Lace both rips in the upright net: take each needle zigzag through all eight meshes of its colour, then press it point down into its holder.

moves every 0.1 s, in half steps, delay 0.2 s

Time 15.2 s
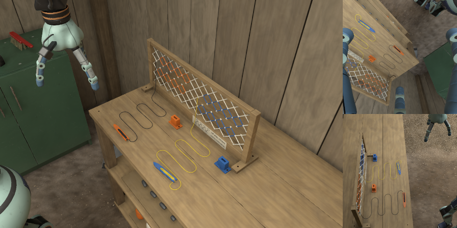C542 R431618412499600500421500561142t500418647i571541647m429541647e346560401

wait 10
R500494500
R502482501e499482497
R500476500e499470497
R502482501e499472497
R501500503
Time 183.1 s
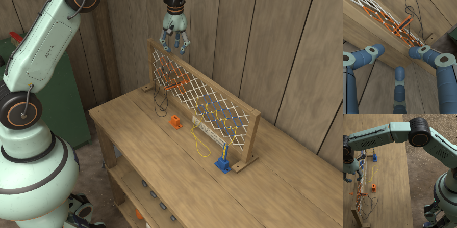C542 R501661516499600501421498561040t500464647i521512647m479512647e433584462

R533562512500404500500
R523582505499422504500
R511602502499450509500
R501612498497472512500
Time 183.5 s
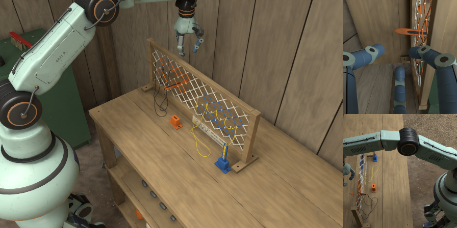C542 R510670521499600499401498486040t500464647i521512647m479512647e442598469

R496612495494482513500
R495600497494488513500
R497572498497494508500
R498544499499498504500
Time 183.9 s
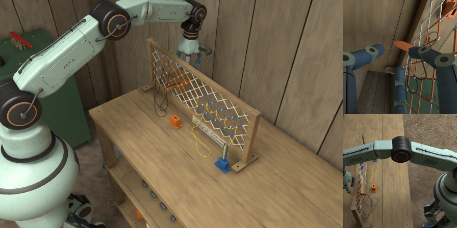C542 R511690521491600496409490461040t500464647i521512647m479512647e449612473

R498524499
R500516500
hold
hold
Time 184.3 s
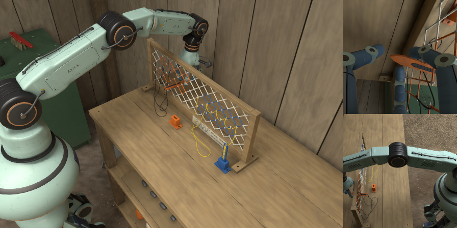C542 R510704520485599493411484457040t500464647i521512647m479512647e452620474

hold
R499498502
R501498503
R501498503
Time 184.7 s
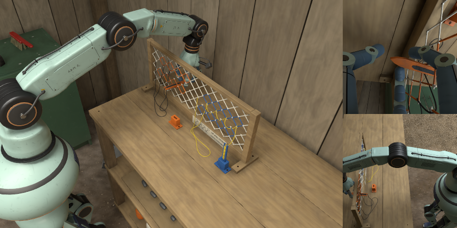C542 R510706520486599493411484457040t500464647i521512647m479512647e452620475

hold
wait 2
Ri496498501m504498501
hold
Ri496498501m504498501
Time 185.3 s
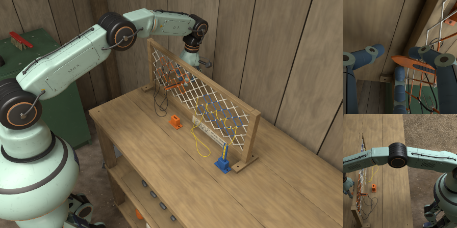C542 R510705521486599493411484457040t500464647i521512647m479512647e452621475

Ri495497500m505497500
Ri494497499m506497499
Ri494497499m506497499
Ri493497498m507497498
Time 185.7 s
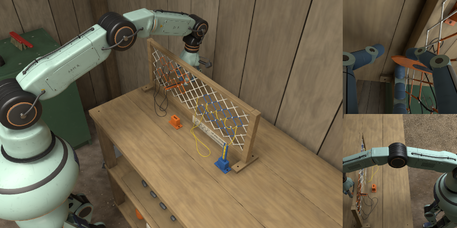C542 R510705521486599493411484457033t500464647i517509648m484509648e452621475

Ri492497498m507497498
Rm508498498
Ri493499498
hold
hold
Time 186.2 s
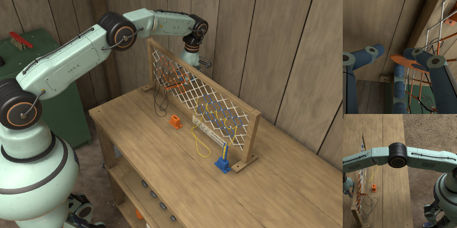C542 R510705521486599493411484457029t500465647i515507649m485507648e452621475

R509488501501502498500
R517476504502504497500
R526472508503504492500
R534470513505504489500
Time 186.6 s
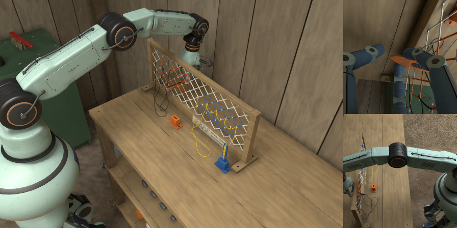C542 R511704521486599494411485458029t500465647i515507649m485507649e452621475

R540464519507502483500
R544454520509500479500
R538436511508500481500
R531422501507500483500
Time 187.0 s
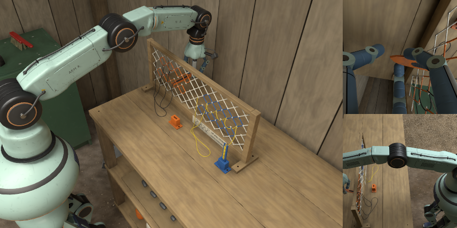C542 R520696524497600498409496459029t500465647i515507649m485507649e452622474

R523410491507500486500
R517406485506500487500
R514410483505500489500
R509424482503500492500
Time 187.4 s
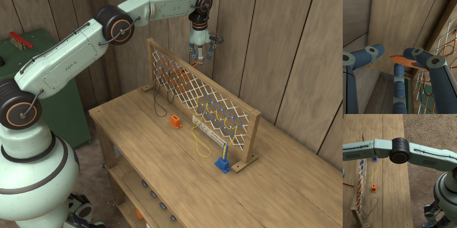C542 R527678524509600504409510460029t500465647i515507649m485507649e451614472

R502470487500500500500
R494516494496500507500
R492538497494500508500
R493536500497500508500
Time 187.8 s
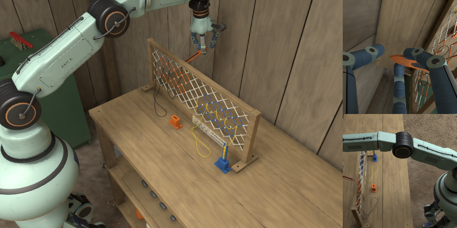C542 R528667521512599505409513460029t500465647i515507649m485507649e449606469

R496520499
R498508499499500502500
R500500500
hold
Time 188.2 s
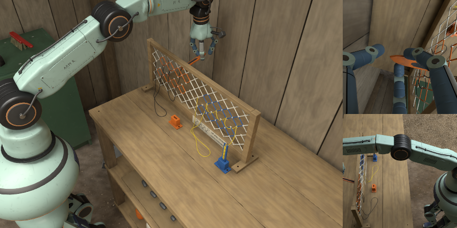C542 R527673521507600503409508459029t500465647i515507649m485507649e450609470

hold
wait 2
R490512493499500504500
R480524487496500509500
R474528485494500513500
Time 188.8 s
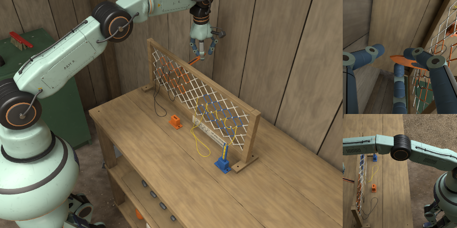C542 R527673521507600503409508459029t500465647i515507649m485507649e450610470

R471532486493500514500
R469532485493500517500
R467530485492500519500
R473526487493500514500
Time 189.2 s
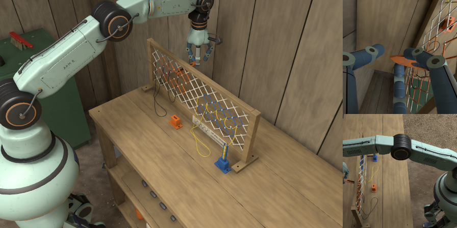C542 R521679518499600499409498459029t500465647i515507649m485507649e450609469

R479524491496500509500
R487518494
R493510496499500502500
R498504499
